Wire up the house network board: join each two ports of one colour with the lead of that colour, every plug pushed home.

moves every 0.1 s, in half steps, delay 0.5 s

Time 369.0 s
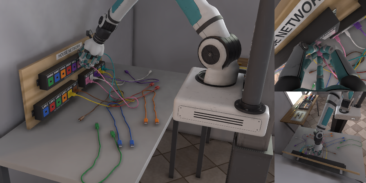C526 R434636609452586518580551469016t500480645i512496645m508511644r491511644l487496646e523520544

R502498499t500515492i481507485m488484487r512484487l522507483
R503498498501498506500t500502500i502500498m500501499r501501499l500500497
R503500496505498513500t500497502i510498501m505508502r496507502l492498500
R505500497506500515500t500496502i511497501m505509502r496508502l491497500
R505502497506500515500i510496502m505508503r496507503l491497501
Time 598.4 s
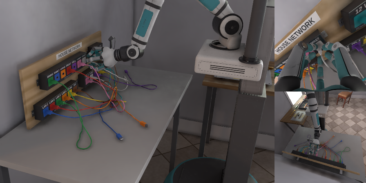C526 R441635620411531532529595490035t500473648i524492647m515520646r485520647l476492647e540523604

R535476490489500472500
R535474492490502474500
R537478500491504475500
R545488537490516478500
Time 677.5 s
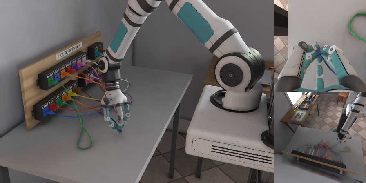C526 R479668518512594467470535589014t500477647i511497645m507508643r491508642l486497646e519527500

R481448536495574503500
R476446543495574503500
R472446545497572502500
R472446545497572504500
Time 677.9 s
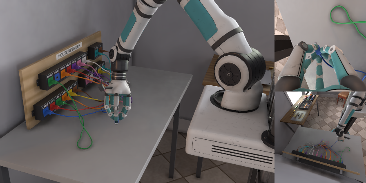C526 R478658522492592462519539590014t500477647i511497645m507507642r491508642l486497646e528520501

R470448544498572505500
R466452546498572505500
R457456547498572505500
R447464545498574505500
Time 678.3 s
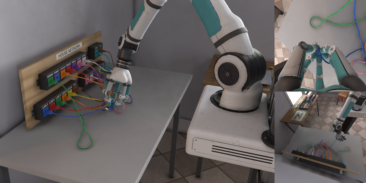C526 R472646531471591469563542565014t500477647i511497645m507507642r491507642l486497646e536514499

R439470543501572506500
R429478542502564508500
R422486541502556508500
R411500538502540508500
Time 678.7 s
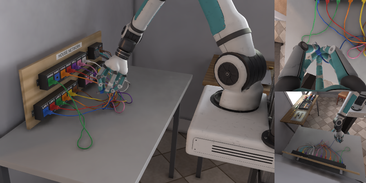C526 R463636542456589488586546523014t500477647i511496645m507507642r490507642l486497646e540510494

R397510537504522511500
R404518533505508509500
R424518524503502505500
R448514517
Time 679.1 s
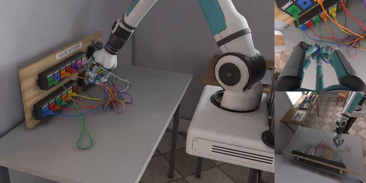C526 R448632552451587511584550480014t500477647i511496645m507506642r490507642l486497646e535511492

R467508511
R485504506
R494500501
hold
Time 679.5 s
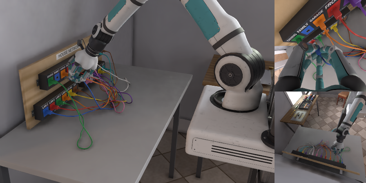C526 R428635559448584518579555472014t500477647i511496645m507506642r490507642l486497646e524521496

hold
hold
hold
R495500503500498500500
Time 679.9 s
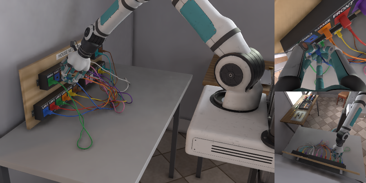C526 R423636561448583518579556473014t500477647i511496645m507506642r491507642l486497646e520524498

R487500505498496501500
R489500504
R490496503
R494496501
R494498501
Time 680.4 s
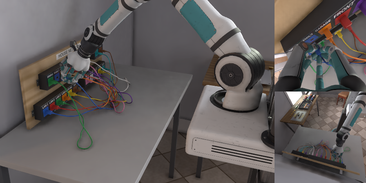C526 R422636561447583518579556473014t500477647i511496645m507506642r491507642l486497646e520525498

R490498503499500498500
R489496504500500496500
R485494506500500496500
R482494505498500497500
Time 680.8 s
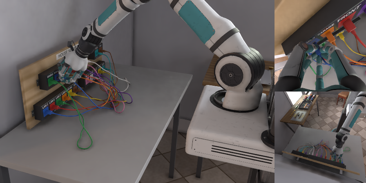C526 R420637562447583517579555474014t500477647i511496645m507507642r491508642l486498646e519526499

R481496506499500498500
R481498506501500497500
hold
hold
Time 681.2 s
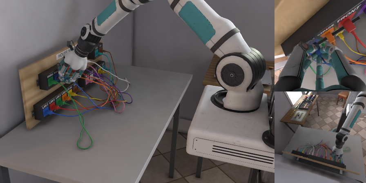C526 R420637562450585516581553473014t500478647i511497645m506508642r491508642l486498645e518528499

hold
R494502501502498508500
R509508495504500511500
R518508492504500507500
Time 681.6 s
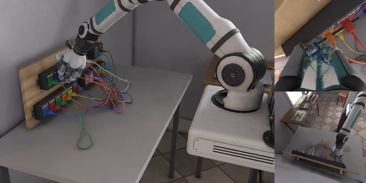C526 R419636562452587515582550472014t500478646i511499645m506509642r491509642l486499645e517529499

R522506490501500502500
R518502495
R511496499
R506496499
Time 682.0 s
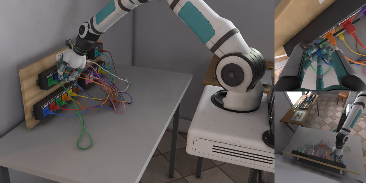C526 R419636562448584517579555473014t500478647i512498645m506509643r491508642l487498645e518527499

hold
hold
hold
hold
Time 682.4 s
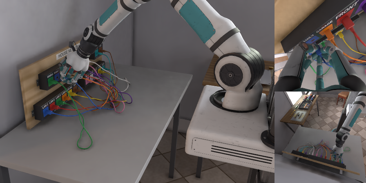C526 R422637561447583517579556473014t500478647i512498645m506509643r491508642l487498645e520525498

R498498501501498502500
R492500502500496504500
R492500502
R493498504
R495496503
R496498500500498500500
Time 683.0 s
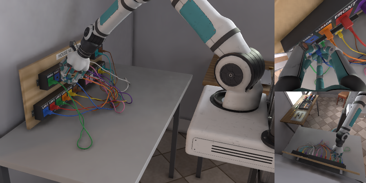C526 R422637561447583517579556474014t500478647i512498645m506509643r491508642l487498645e520525499

R494498501499498498500
R490498503498500497500
R489498504500500496500
R484498504499500494500
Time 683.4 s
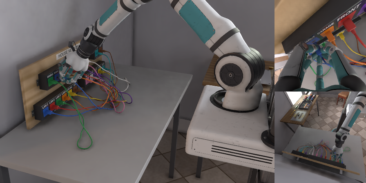C526 R420637562445582516578557475014t500478647i512498645m506509643r491508642l487498645e519526499

R484500504
R488502502498500497500
hold
hold
